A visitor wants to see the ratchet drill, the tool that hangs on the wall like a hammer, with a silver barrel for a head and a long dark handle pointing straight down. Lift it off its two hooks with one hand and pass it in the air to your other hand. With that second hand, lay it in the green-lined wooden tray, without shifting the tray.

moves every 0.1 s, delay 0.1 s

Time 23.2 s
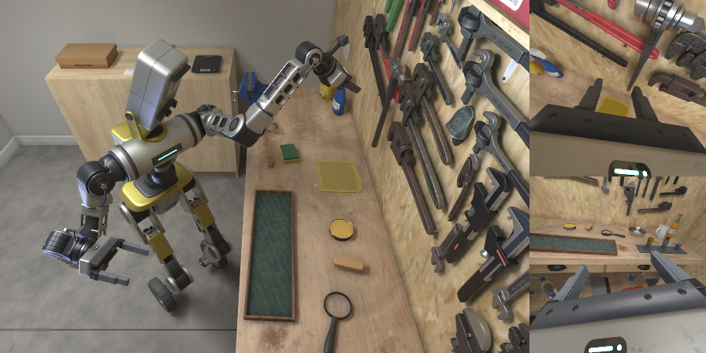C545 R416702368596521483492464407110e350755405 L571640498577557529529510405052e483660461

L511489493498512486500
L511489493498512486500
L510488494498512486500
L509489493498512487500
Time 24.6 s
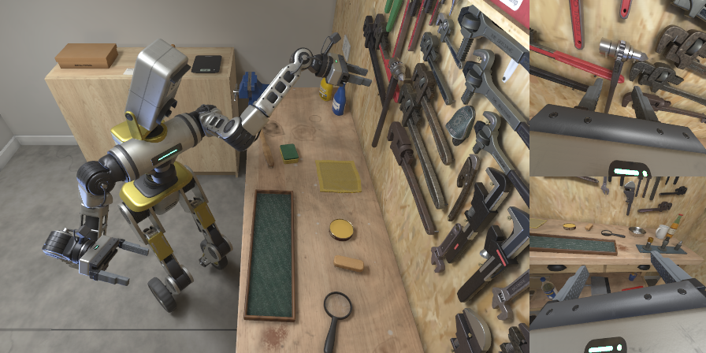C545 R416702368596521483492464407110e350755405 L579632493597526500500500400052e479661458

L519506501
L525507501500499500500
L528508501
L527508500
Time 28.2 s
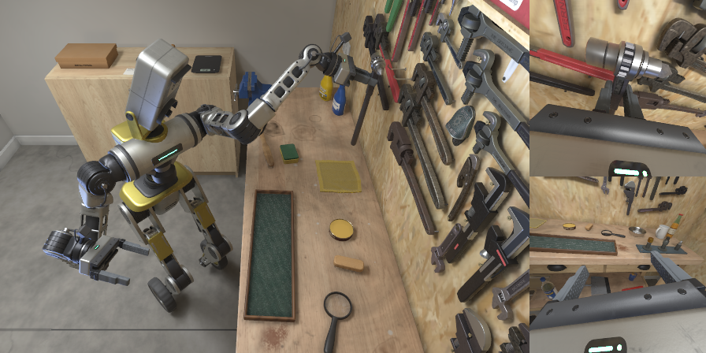C545 R417701368596521484492464407110e350755404 L582635491594530486487496401020e480657461

R525493515502490502460 L476510490494518496500
R535491521504486502460 L476511490494518496500
R540489524505484502484e521485471 L476511489494518497500
R541488526504483503500e528483471 L475511490494518497500
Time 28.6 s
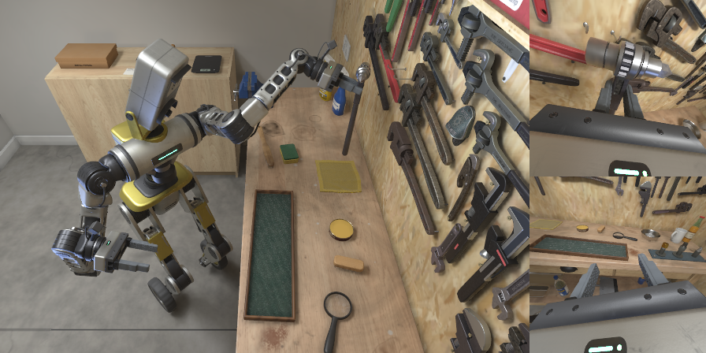C545 R428699374597524498506468406069e353751397 L573640488590525463464490407020e477655461

R542488528504482503500e532482474 L475510490494519496500
R542488529505482503500e535482478 L475509491494519496500
R541488531505483503500e539482482 L474510491494518496500
R540488532504483503500e543483487 L474510491494518496500
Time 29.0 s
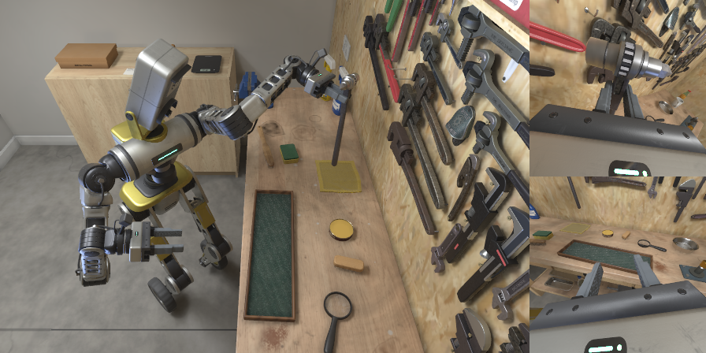C545 R446694386593527525532475409056e366744386 L563646484577517439441485421020e476652462

R539487533504483503500e545483492 L474510491493519497500e500484512
R539487533504483503500e545482497 L474510492493519497500e497475518
R538487534505484503500e545482501 L473510492493519496500e497475520
R537488535505484503500e544482505 L473510492494519497500e496471526
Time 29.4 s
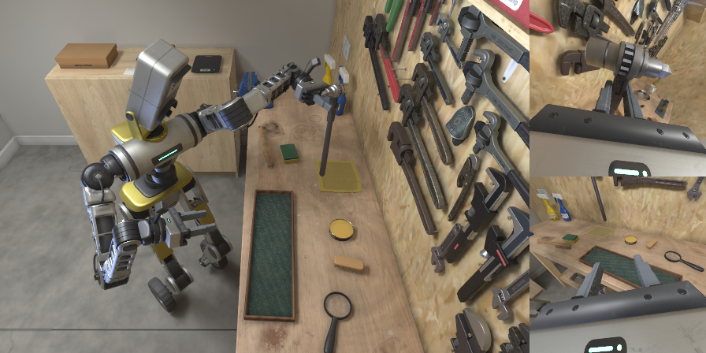C545 R466688402580530552558484420056e390734382 L551653480556507417419482444020e476644469

R536488537504484503500e543481508 L473511492494519497500e493464537
R534488538504485503500e542480511 L472510493493519497500e493463545
R533488538504485504500e540479515 L471509493493519497500e497469548
R533488538504485504500e539477517 L472509493493519497500e502477547
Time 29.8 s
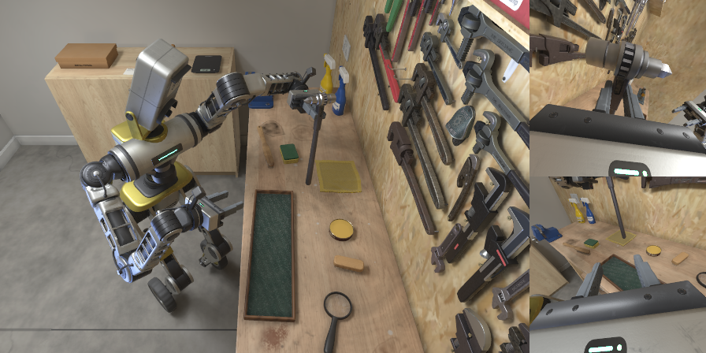C545 R481683417564530571575492435056e408725387 L540659477532498405407482469020e474629486

R532489539504486504500e537477520 L472510493493519497500e506484545
R531489540504487503500 L471510494492519497500e509490543
R530488540505487503500 L471509494492519497500e511495540
R529489540505487504500 L471509495493519497500e513500536
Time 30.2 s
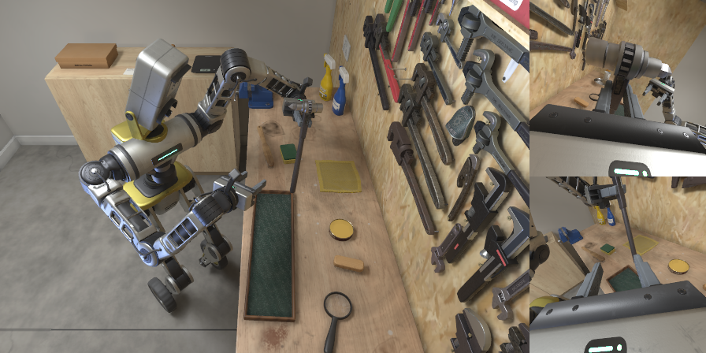C545 R496678434545529584588501453056e424714396 L528665474505489401401485496020e477625504

R528490540504488504500e526467523 L473509495493519497500e514503531
R525490537503489503500e520462517 L475508496493517498500e515506526
R519492527503492502500e513467512 L480505497494513499500e512506519
R512495516502495501500e508476508 L486502498496509499500e508504512
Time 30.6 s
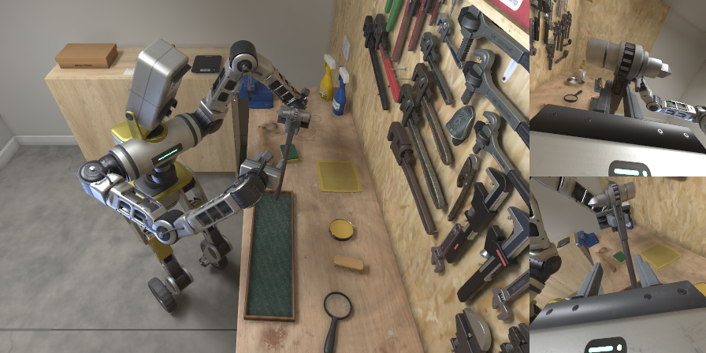C545 R506675450529526592594508468056e431702403 L519670473482483403403489520020e481626512

R505497507
R501498502 L497497500
hold
hold
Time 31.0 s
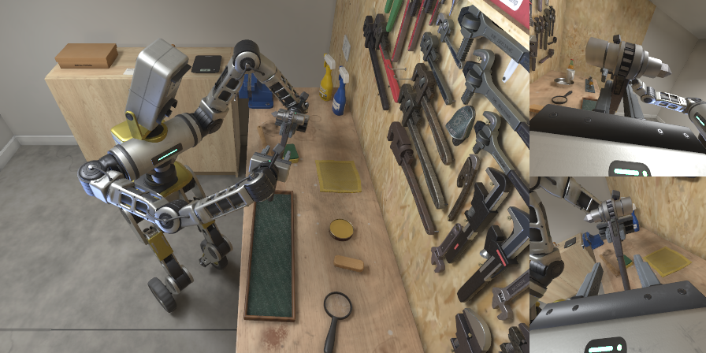C545 R510674454524525594596509473056e434696406 L516671472475481405404491527020e483626515

L499497499497500501500
hold
R499499499 L499497500
hold
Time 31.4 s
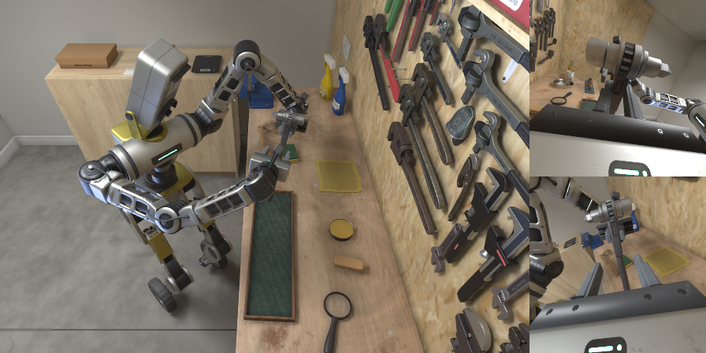C545 R510674454525525594596509472056e434696406 L515671472475479405404491527020e484627516

hold
hold
R500501505
R502503511e501501502
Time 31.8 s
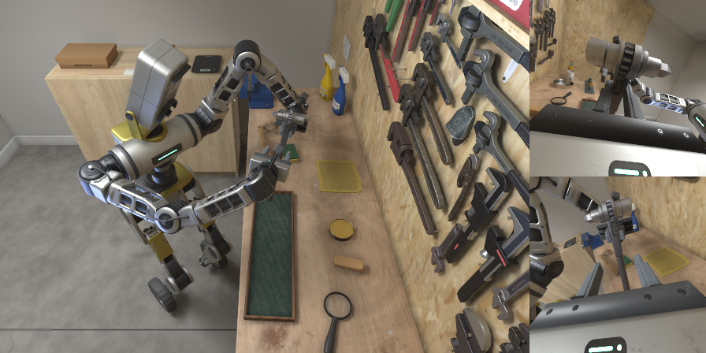C545 R510673454525525594596509472056e434696406 L515671472475479405404491527020e483627516

R504505520e501499502
R506506525e501496502
R506507528e503495504
R506508526e503498506
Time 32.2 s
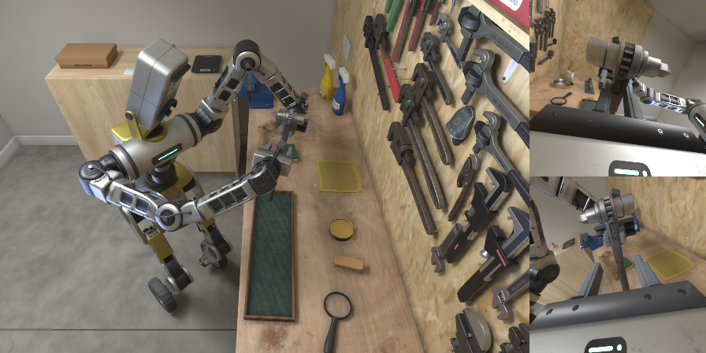C545 R512676463524525594596509473056e434695407 L515671472475479405404491527020e483627516

R505506522e504498507
R504504517e502495504
R502502511
R501502505
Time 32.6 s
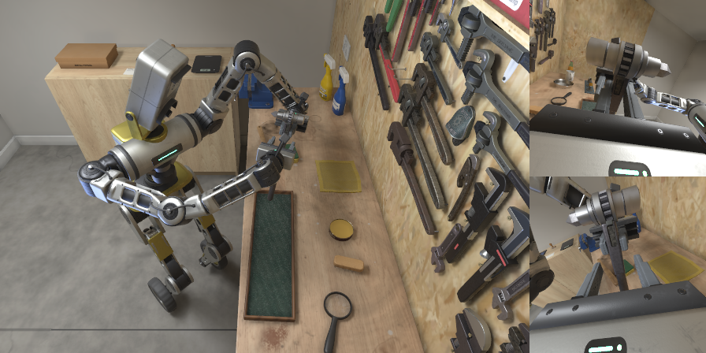C545 R514678472524525594596509473056e435694409 L515671472475479405404491527020e483627516

R500501502
hold
R499499500500500500477
hold
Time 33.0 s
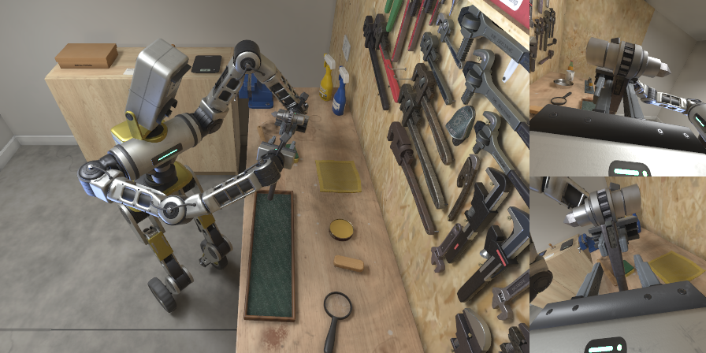C545 R515679473525525594596509472056e435693410 L515671472475479405404491527020e483627516

hold
hold
R499500500500500500467
hold
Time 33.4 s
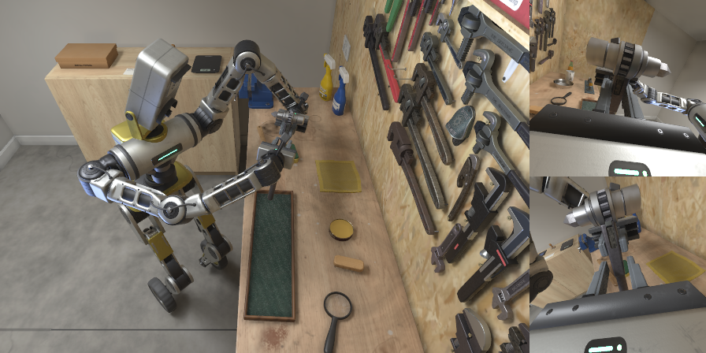C545 R515679473525525594596509472019e435693410 L515671472475479405404491527020e483627516

hold
hold
L499497500499500500507
hold
L499498500499501500490
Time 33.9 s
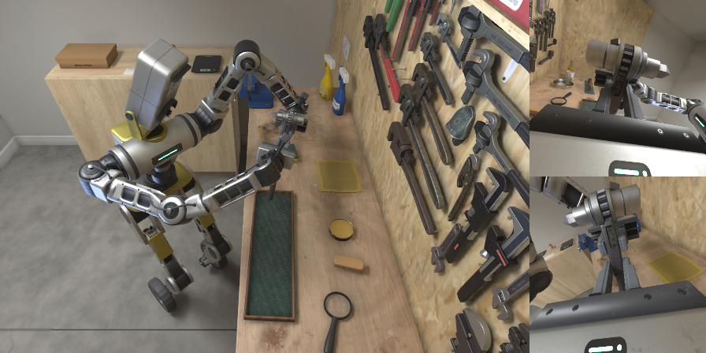C545 R515679473525525594596509472019e435694410 L515670472475479405404491527021e483627516

hold
L499501500501500500521
hold
L499500500
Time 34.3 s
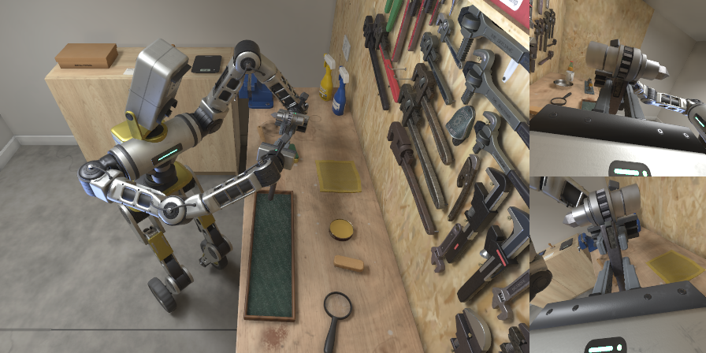C545 R515680473524526593596510472019e435694410 L515671472475479405404491527037e484627516

hold
hold
hold
hold
hold
